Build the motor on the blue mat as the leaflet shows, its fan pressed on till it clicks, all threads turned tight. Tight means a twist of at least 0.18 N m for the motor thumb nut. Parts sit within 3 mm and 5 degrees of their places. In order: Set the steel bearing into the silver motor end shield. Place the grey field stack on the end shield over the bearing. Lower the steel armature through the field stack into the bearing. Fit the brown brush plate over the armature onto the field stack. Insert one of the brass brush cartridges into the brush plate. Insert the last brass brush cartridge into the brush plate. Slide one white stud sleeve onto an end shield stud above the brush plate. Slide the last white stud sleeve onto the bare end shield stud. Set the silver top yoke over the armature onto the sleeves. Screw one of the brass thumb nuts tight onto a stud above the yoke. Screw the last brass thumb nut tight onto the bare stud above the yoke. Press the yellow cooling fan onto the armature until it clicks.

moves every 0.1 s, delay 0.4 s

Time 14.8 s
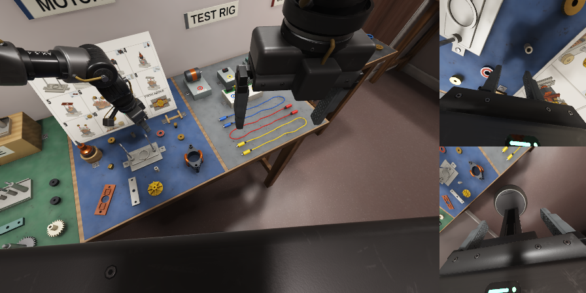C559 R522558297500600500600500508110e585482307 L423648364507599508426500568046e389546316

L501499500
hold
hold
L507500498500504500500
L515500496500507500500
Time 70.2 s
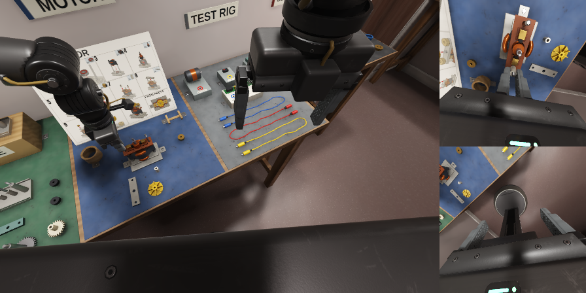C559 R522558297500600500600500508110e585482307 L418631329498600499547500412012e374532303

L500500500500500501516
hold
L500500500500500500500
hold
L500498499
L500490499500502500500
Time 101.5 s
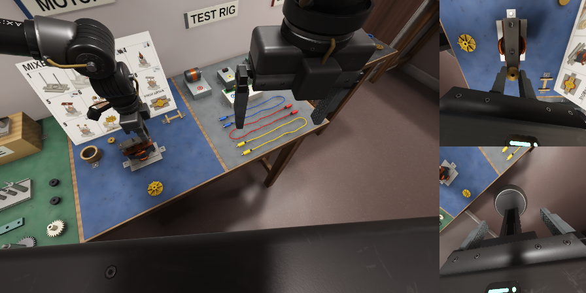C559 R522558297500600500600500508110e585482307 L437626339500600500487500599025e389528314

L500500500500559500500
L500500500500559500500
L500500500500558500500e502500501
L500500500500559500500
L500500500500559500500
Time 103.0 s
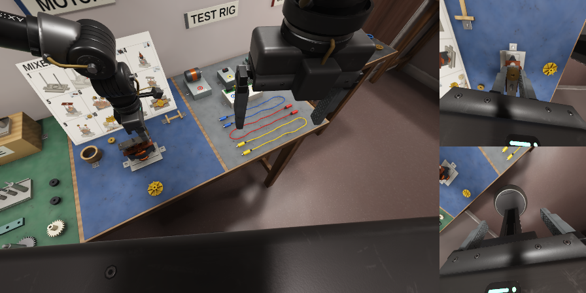C559 R522558297500600500600500508110e585482307 L437627339500600500521500402025e393523314

L500500500500547500500
L500500500500526500500
hold
hold
hold
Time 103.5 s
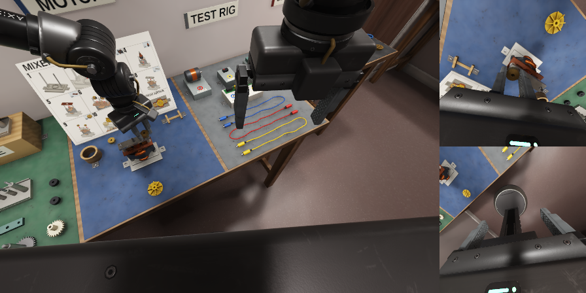C559 R522557297500600500600500508110e585482307 L437627339500600500428500431025e394521314

L500500500500495500510
L500500500500487500508
L500500500500470500500
L500500500500453500500
L500500500500444500500e495506500
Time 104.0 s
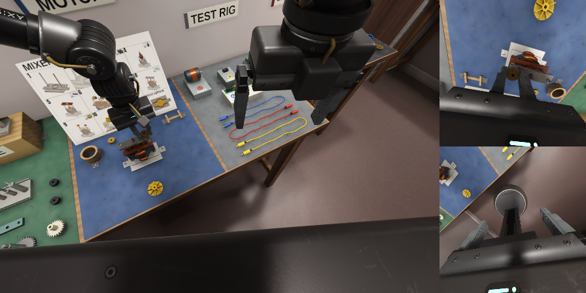C559 R522557297500600500600500508110e585482307 L437627339500600500414500449025e394521314

L500500500500441500500
L500500499500441500500
L500500499500441500500
L500499500500441500500e495505499
L500500500500441500500
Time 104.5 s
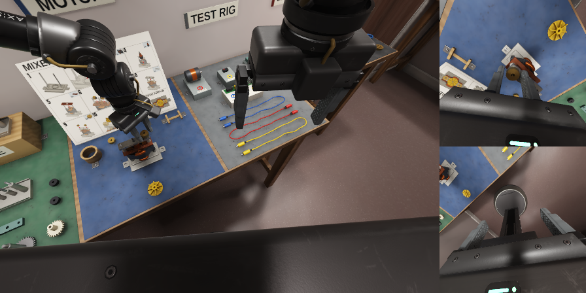C559 R522558297500600500600500508110e585482307 L437627339500600500456500410033e393523314

L500500500500442500500
L500500500500441500500
L500500500500441500500e498505500
L500500500500441500500
L500500500500442501500
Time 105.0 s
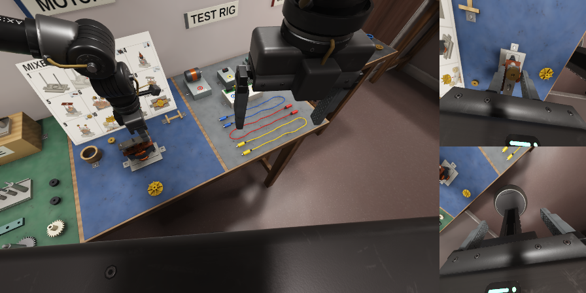C559 R522558297500600500600500508110e585482307 L437627339500600500554500416033e390527314

L500500499500442501500
L501500499500441500500
L501500500500441500500e498505500
L500500500500441500500
L500500500500441500500
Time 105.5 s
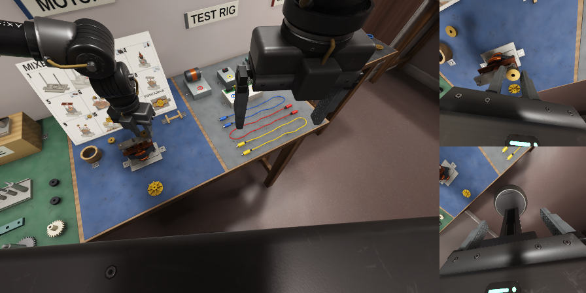C559 R522558297500600500600500508110e585482307 L437627339500600500600500502033e389531314

L500500500500442500500e501497500
L500500500500441500500
L500499500500441500500e501497500
L500500499500440500500
L500499500500441500500e501498500
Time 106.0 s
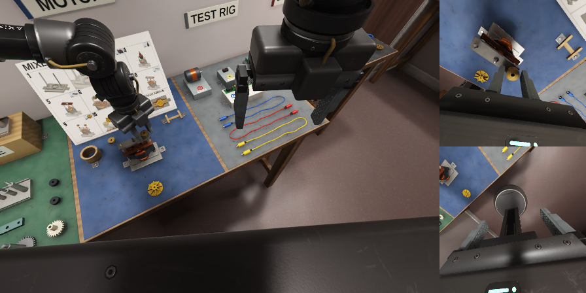C559 R522557297500600500600500508110e585482307 L437627339500600500551500586033e387534314

L500500500500441500500e502496500
L500500500500441500500
L500500499500445500500
L500500500500464500500
L500500500500485500500
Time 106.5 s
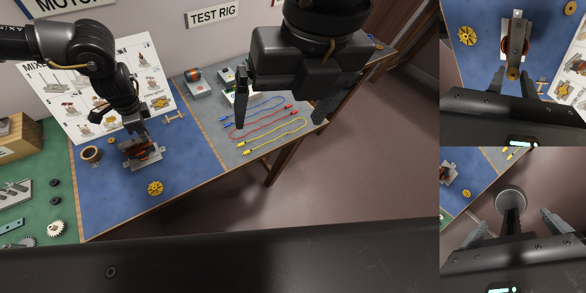C559 R522558297500600500600500508110e585482307 L437627339500600500454500589033e387534314

hold
hold
L500500500500505500487e501496500
L500500500500512500500
L500499500500530500500
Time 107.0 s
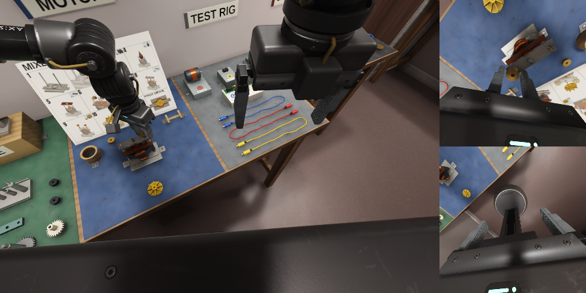C559 R522557297500600500600500508110e585482307 L437627339500600500406500535033e387534314

L500500500500547500500
L500500500500557500500e503492500
L500500500500558500500
L500500500500559500494
L500500500500559500500
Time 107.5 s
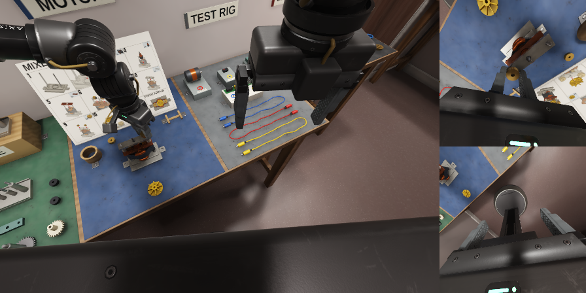C559 R522558297500600500600500508110e585482307 L437627339500600500415500552025e388533314

L500500500500559500500e504491500
L500500500500558500500
L500500500500558500500
L500500500500559500500
L500500500500560500500e507492501
